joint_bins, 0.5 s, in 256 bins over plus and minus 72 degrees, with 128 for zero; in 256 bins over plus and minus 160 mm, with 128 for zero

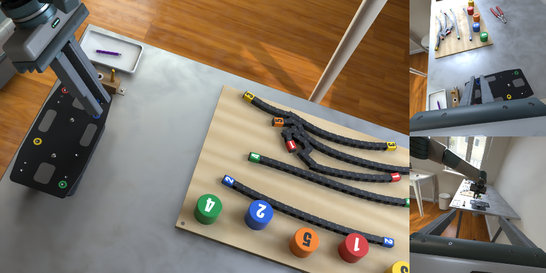R joints 26 22 -16 135 -133 73 -4, 596 -65 243, 65 70 -30, 75 -65 12, 128. L joints 89 13 -112 41 -111 69 87, 904 295 88, 38 43 -82, 75 -66 0, 15. Torso joints 686. Camera 1411 152 839, -45 32 -83, 31 93 19

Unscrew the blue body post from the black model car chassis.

127 128 128 128 128 127 127 255 131 144 127 152 126 108 104 29 130
